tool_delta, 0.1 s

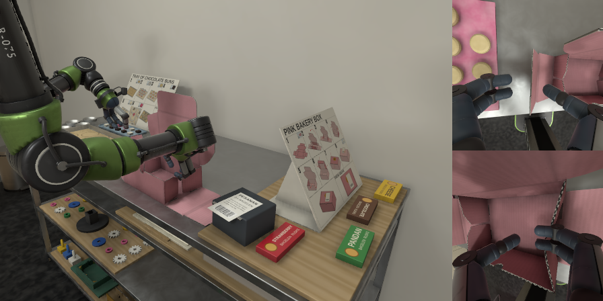R -154 391 846, -17 88 44, 75 41 -53, 20, tips 0 -19 130, 12 18 131, -12 18 131. L -374 312 1044, 32 93 15, 71 -13 -69, 44, tips 0 31 129, 12 -30 130, -12 -29 131. Base. Camera 463, 1 35 94, 100 -2 0

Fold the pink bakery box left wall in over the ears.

R496505511502498501511t500501500i500515505m500507503 L503496498500501500499t500500500i500501500m500500501 B500500500
